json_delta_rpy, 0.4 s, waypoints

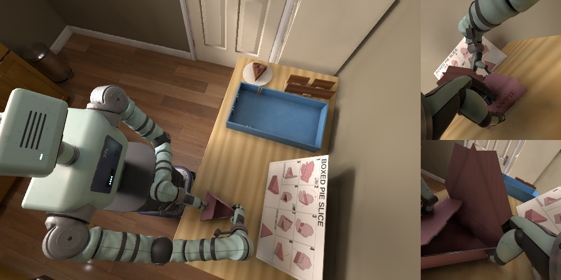R 539 -113 41, -33 6 -94, 39 92 -7, 21, tips 0 28 101, 15 61 105, 2 61 106. L 398 -94 55, 25 -5 -97, -96 14 -26, 24, tips 13 -15 104, 17 -51 102, 4 -52 101. Base. Camera 505 -107 971, -10 33 -94, 99 11 -6

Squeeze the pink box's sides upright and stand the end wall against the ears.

{"right": {"position": {"x": 2.1, "y": -0.6, "z": -2.0}, "rotation": {"roll": 0.3, "pitch": 0.2, "yaw": 0.6}, "grip": 0.06, "thumb": {"thumb_x": 15.5, "thumb_y": 22.6, "thumb_z": -8.1}, "index": {"index_x": 1.8, "index_y": -22.4, "index_z": -6.6}, "middle": {"middle_x": 1.8, "middle_y": -13.1, "middle_z": -4.0}}, "left": {"position": {"x": 1.8, "y": -0.6, "z": -0.8}, "rotation": {"roll": 0.6, "pitch": 0.4, "yaw": 0.4}, "grip": 0.77, "thumb": {"thumb_x": 0.0, "thumb_y": -4.0, "thumb_z": 0.0}, "index": {"index_x": 1.0, "index_y": -43.0, "index_z": -1.0}, "middle": {"middle_x": -2.1, "middle_y": -42.9, "middle_z": 4.0}}, "base": {"forward": 0.1, "left": -0.3, "turn_left": 0.0}}
